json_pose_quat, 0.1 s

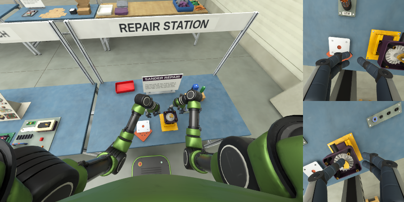R 473 -231 176, -1 -4 -100, -29 -96 4, 40, tips 0 -29 145, 12 28 147, -12 28 147. L 445 -36 182, 0 5 -100, 3 -100 -5, 17, tips 0 18 145, 12 -17 147, -12 -17 147. Base. Head -4 58. Camera 102 -5 944, 53 -4 -85, -7 -100 0
{"right": {"position": [0.473, -0.231, 0.176], "rotation": [0.020, 0.989, -0.146, 0.000], "gripper": 0.040, "thumb": [0.000, -0.029, 0.145], "index": [0.012, 0.028, 0.147], "middle": [-0.012, 0.028, 0.147]}, "left": {"position": [0.445, -0.036, 0.182], "rotation": [0.023, -1.000, -0.016, 0.000], "gripper": 0.017, "thumb": [0.000, 0.018, 0.145], "index": [0.012, -0.017, 0.147], "middle": [-0.012, -0.017, 0.147]}, "base": [0.000, 0.000, 0.000], "head": [-0.069, 1.013]}

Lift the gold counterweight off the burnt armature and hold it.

{"right": {"position": [0.460, -0.207, 0.172], "rotation": [0.015, 0.999, -0.043, 0.001], "middle": [-0.012, 0.027, 0.147]}, "left": {"position": [0.445, -0.037, 0.182], "gripper": 0.018}, "head": [-0.070, 1.013]}
